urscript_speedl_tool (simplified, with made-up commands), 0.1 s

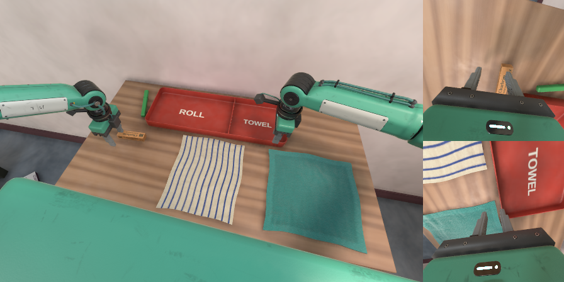R 227 572 414, 0 100 1, 23 -1 97, 29. L -366 631 454, 0 100 -1, 19 1 98, 56. Base. Head 14 55. Camera 673, 0 82 57, 100 0 0

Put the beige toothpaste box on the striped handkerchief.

right: speedl(in_tool([0.000, 0.000, 0.000, 0.00, 0.00, 0.00]), a=5)
right: rq_move(187)
left: speedl(in_tool([-0.108, 0.095, 0.000, 0.01, -0.04, -0.07]), a=5)
left: rq_move(126)
set_base([0.000, 0.000, 0.00])
set_head([0.00, 0.00])
